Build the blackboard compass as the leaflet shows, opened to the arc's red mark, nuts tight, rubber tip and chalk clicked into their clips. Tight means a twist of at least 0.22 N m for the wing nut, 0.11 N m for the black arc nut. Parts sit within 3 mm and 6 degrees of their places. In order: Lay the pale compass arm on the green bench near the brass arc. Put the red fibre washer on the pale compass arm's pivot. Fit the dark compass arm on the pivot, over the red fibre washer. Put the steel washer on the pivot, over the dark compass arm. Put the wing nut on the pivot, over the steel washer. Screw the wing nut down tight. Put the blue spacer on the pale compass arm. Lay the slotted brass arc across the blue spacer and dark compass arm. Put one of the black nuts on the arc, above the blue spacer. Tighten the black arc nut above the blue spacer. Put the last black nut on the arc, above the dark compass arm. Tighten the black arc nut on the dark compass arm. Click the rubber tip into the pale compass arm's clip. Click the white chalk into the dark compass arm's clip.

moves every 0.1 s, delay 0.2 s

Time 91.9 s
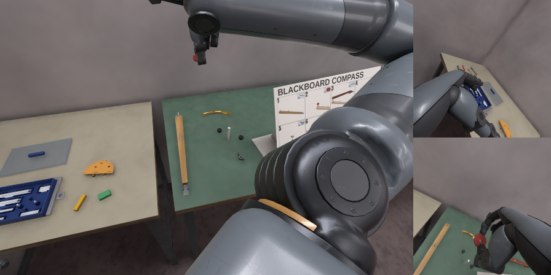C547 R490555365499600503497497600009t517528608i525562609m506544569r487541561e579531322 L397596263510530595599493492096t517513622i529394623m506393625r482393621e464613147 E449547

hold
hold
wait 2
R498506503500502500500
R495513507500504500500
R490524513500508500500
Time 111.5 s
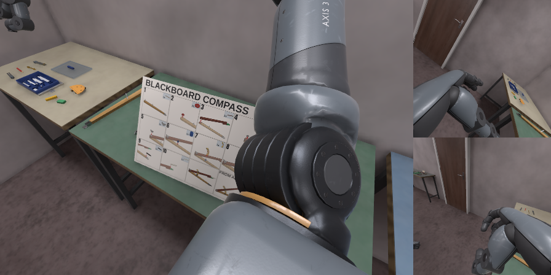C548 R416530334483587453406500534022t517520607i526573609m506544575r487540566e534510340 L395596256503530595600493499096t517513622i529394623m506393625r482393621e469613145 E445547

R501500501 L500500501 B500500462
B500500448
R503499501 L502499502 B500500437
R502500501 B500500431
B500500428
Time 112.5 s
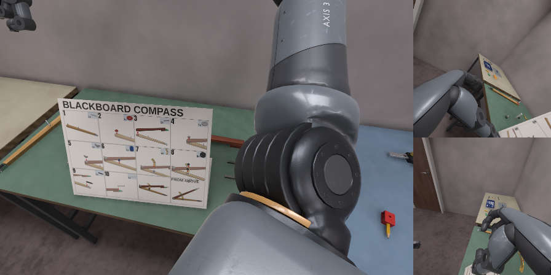C548 R417530334483587453406500534022t517520607i526573609m506544575r487540566e538510339 L395596256503530595600493499096t517513622i529394623m506393625r482393621e468614146 E445547

R498500498 L499500498 B500500481
hold
R498500499
hold
hold
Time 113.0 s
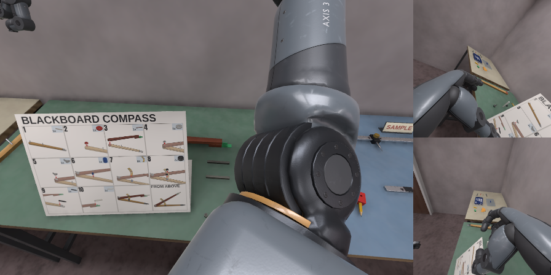C548 R416530334483587453406500534022t517520607i526573609m506544575r487540566e535510340 L395596256503530595600493499096t517513622i529394623m506393625r482393621e469613145 E445547

hold
hold
E507499
E528496
E561492
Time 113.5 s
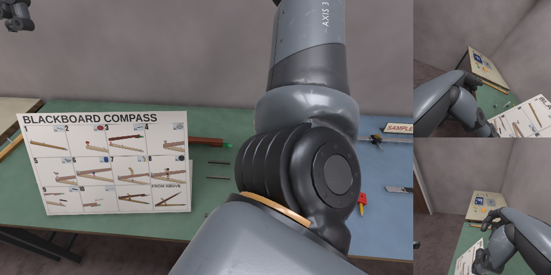C548 R417530335483587453406500535022t517520607i526573609m506544575r487540566e536510339 L395596257504530595600493499096t517513622i529394623m506393625r482393621e469613145 E445547

E594487
E617483
E625482
E615483
E590487
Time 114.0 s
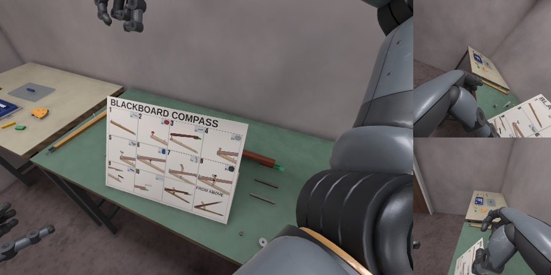C544 R465531357466587464427500569022t517520607i526573609m506544575r487540566e576511315 L414597294541530586591493460096t517513622i529394623m506393625r482393621e438615162 E468544

E554492
hold
hold
hold
hold
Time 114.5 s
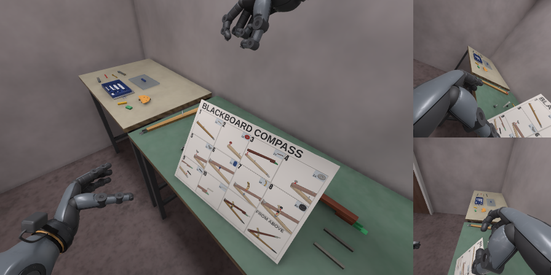C541 R515532360455587479459500591022t517520607i526573609m506544575r487540566e603513280 L445598320570530565569493428096t517513622i529394623m506393625r482393621e418616189 E490541

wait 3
Rt500498505i500504506m500500506
Rt500489513i501515514m500505524
Rt500477515i502527514m500528543
Rt500472509i502524507m500552542
Rm500551525
Rt501490499i501507499m500537506
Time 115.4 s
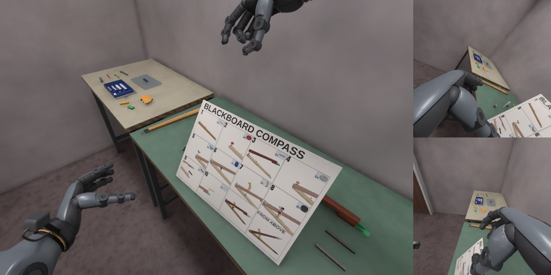C541 R516532360455587480459500591057t516503623i528596625m506558611r487540566e603513279 L445598320570530565569493428096t517513622i529394623m506393625r482393621e418616189 E491541

Rt500496499m500518499
hold
Rt500499500
Rt500501500i500499500m500500499
R501500500
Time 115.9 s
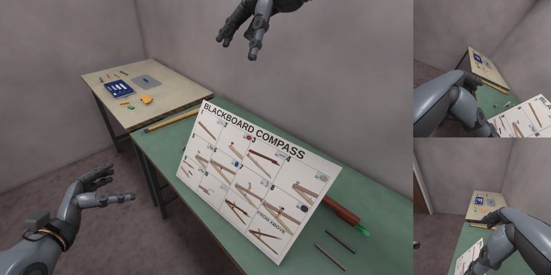C541 R516532360455587480459500591096t517487622i529606623m506607625r487540566e603513279 L445598320570530565569493428096t517513622i529394623m506393625r482393621e418616189 E491541

R503499499500499500500t500503501i500498501m500497500
R506498499500498499500i500498501
R508498499501497499500t500505501i500495501m500496500
R509499498501496499500t500503501i500496501m500499500
R511498498501496499500t500508502i500494501m500496501r500500498
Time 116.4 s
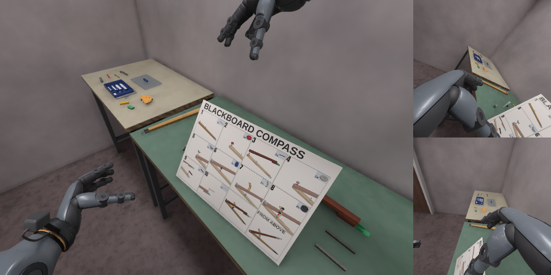C541 R517532360455587479458500591096t517490623i529604624m506605624r487540566e603513279 L445598320570530565569493428096t517513622i529394623m506393625r482393621e418616189 E491541

R511497498501496498500t500504500i500496500m500495500r500500501
R511497498501496498500t500503501i500499500m500498500r500501500
R511497497500496498500t500507501i500498500m500497500r500501499
R513497497500495499500t500502499i500497500m500496500r500500501
R519496497502493498500t500500499m500495500r500499501
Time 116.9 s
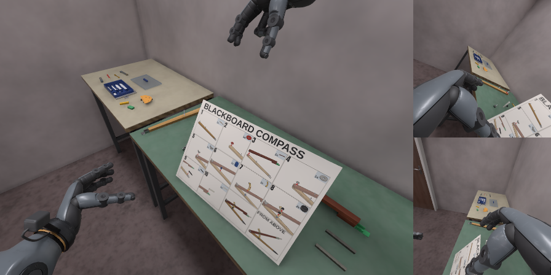C541 R523531359460589477450500587085t517497624i528598625m506600625r487540566e605514278 L445598320570530565569493428096t517513622i529394623m506393625r482393621e418616189 E491541

R526495496503491497500t500498499i500497500m500495500
R534493494503488496500t500502500i500497500m500495500
R541494492504484495500i500499500m500499500r500500499
R546499491505482495500t500509501i500497500m500497500r500500497
R548507491506481495500t500502500i500499500m500499500r500501500e506504493
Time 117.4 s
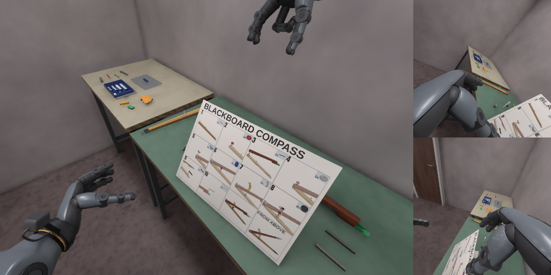C541 R535528357467591475438499579077t517499624i528593625m506593625r487540567e607516276 L445598320570530565569493428096t517513622i529394623m506393625r482393621e418616189 E491541

R548518491506480495500t500502500i500499500m500497500r500501500
R545527491507479495500t500497499i500499500m500499500r500500502
R539536493507479496500t500499500i500500499m500499500r500500501
R532542494507480497500t500505500i500497500m500496500r500500498
R525548495508480498500t500499500i500501500m500499500r500499500
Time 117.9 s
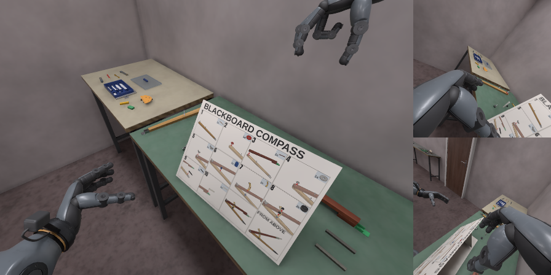C541 R561535352484596477414498551070t517504624i528591625m506590625r487541566e611520272 L445598321570530565569493428096t517513622i529394623m506393625r482393621e418616190 E491541

R518552496508480499500t500504500i500498501m500497500r500500499
R512555497508480500500t500499499i500497500r500500501
R509557498509480500500t500502500m500496500
R508558498509480501500t500503500r500500501
R508558498508480501500t500504500i500496500m500496500
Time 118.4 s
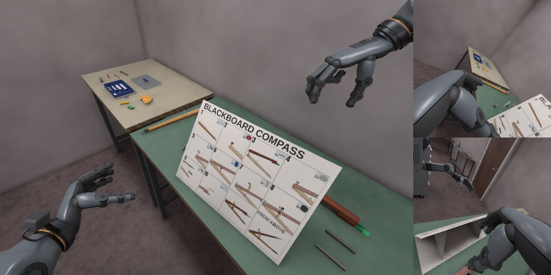C541 R574564349493599489401494512064t517506624i527587625m506587625r487540566e615527269 L445598321570530565569493428096t517513622i529394623m506393625r482393621e418616190 E491541

R508558498508480501500e498504510
R508558498509480501500t500503500i500496500m500496500e497504512
R508557498509480501500t500504500i500496500e496506514
R508558498509480501500i500496500m500496500
R508557498509480501500t500504500i500496500
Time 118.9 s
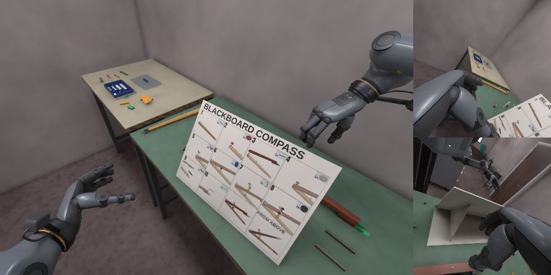C541 R578593348492600500403492477056t517510624i527583625m506582625r487540567e614529273 L445598320570530565569493428096t517513622i529394623m506393625r482393621e418616189 E491541

R508555498508480501500t500504500i500496500m500496500
R507549498507483501500t500504500i500497500
R506541499506486501500t499500500i500499500m500499500
R505528499505490501500t500505499i500496499m500497499r500500499e495507511
R503517499503494500500t500502500i500499500m500499500r500500501
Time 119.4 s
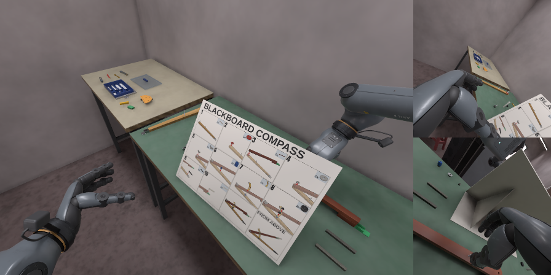C541 R582625347487598512419496442044t517516624i526577625m506576625r487540567e611537284 L445598320570530565569493428096t517513622i529394623m506393625r482393621e418616189 E491541

R501507500502497500500t500505500i500497500m500497500r500500499
R500502500t499500500i500501500m500501500r500500501
R500500500t500499500m500501500
Ri500501500
Rt501500500
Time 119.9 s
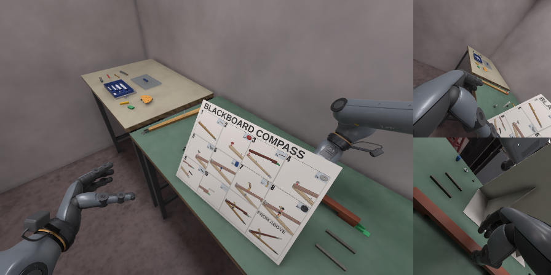C541 R583632347484598515424498435038t517519624i526575625m506574624r487540567e610538286 L445598320570530565569493428096t517513622i529394623m506393625r482393621e418616190 E491541

R501503498t500501500i500499500
R503508497500499499500i500499500
R504513497t500508499i500496499m500496499r500500499
R503514498499499500500t500502500i500498500m500497500
R502513499t500507499i500497500m500496500
R500511500t501515497i499493499m500493498r500500497
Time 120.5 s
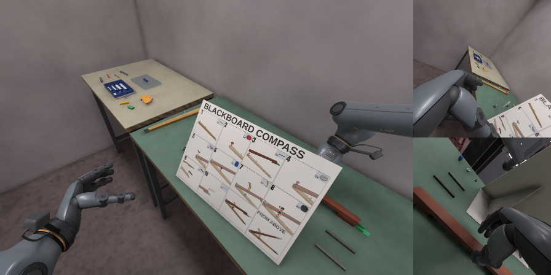C541 R584635346485598514425498434037t517521623i526574624m506574624r487540567e610539286 L445598321570530565569493428096t517513622i529394623m506393625r482393621e418616190 E491541

R500508500t500502500i500499500m500499500r500500501
R500504499t500494501m500502501r500500501
Rt499490502i500503501
Rt500494501
R500500500t500503500i500497500m500497500
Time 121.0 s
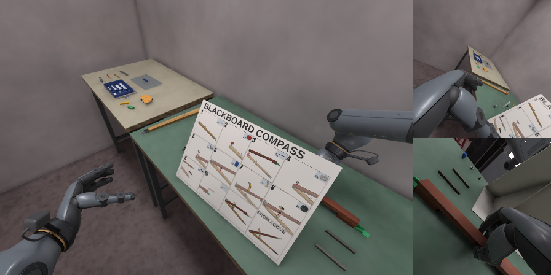C541 R585640346485598513425497434027t517527623i526570624m506570624r487540566e609542288 L445598320570530565569493428096t517513622i529394623m506393625r482393621e418616190 E491541

Rt500507500i499494500m500495500
Rm500495500
Rt500505500i499495500m500495500
Rt500505500m500495500
Rt501509498i500495499m500496499
